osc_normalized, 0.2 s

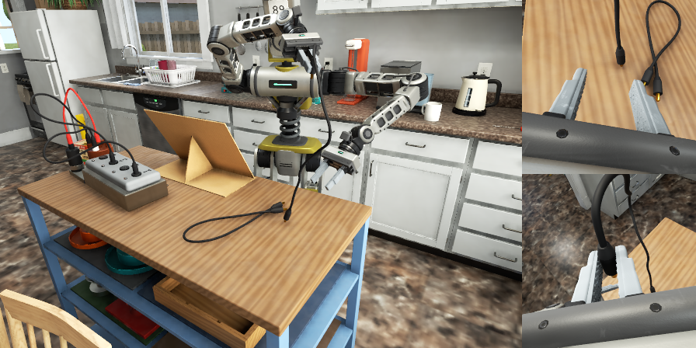R 518 186 1351, 69 48 -54, 57 -82 0, 17. L 538 228 1014, 68 -49 -54, -57 -82 4, 50. Base. Camera 1483 342 1471, -87 -28 -41, -30 95 -3

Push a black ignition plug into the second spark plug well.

[0.000, 0.000, 0.000, 0.000, 0.000, 0.000, 1.00, 0.083, -0.069, -0.050, 0.006, 0.191, 0.025, 0.10, 0.000, 0.000, 0.000]
